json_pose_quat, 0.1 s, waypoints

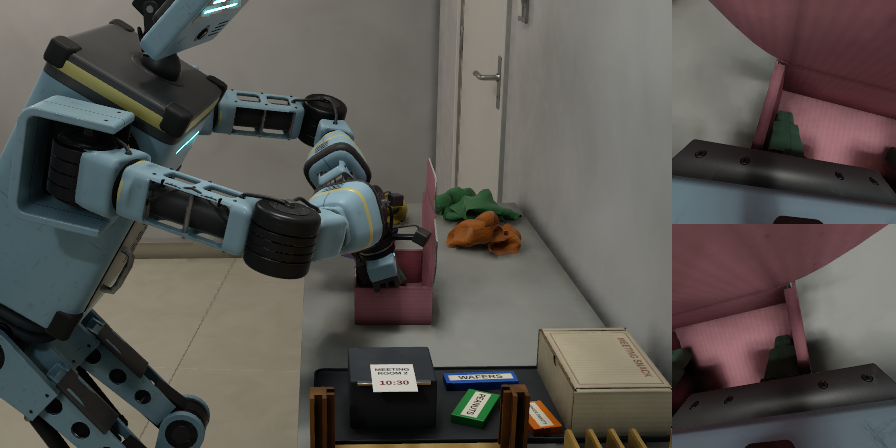R 548 -37 17, 31 10 -95, 7 -99 -8, 0. L 546 122 21, 55 14 -82, 12 -99 -9, 0. Base. Camera 552 -1576 662, -7 95 -30, 100 7 0
{"right": {"position": [0.548, -0.037, 0.017], "rotation": [0.047, -0.986, -0.030, -0.159], "gripper": 0.000}, "left": {"position": [0.546, 0.122, 0.021], "rotation": [0.060, -0.954, -0.045, -0.292], "gripper": 0.000}, "base": [0.000, 0.000, 0.000]}

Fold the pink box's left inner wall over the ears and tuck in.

{"right": {"position": [0.549, -0.038, 0.007], "rotation": [0.045, -0.986, -0.029, -0.155]}, "left": {"position": [0.548, 0.116, 0.036], "rotation": [0.054, -0.948, -0.047, -0.310]}, "base": [0.000, 0.000, -0.001]}
